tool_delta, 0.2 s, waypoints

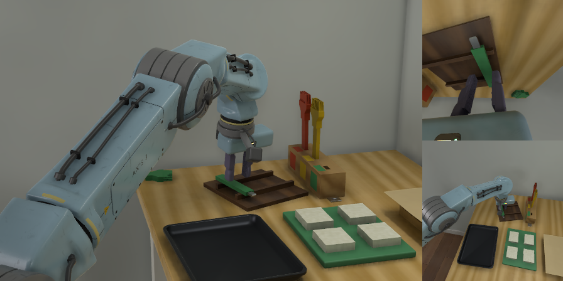R 36 476 1273, -8 99 12, -85 0 -53, 28. Camera 528, 0 31 95, 100 1 0

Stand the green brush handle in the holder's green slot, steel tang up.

R504499520
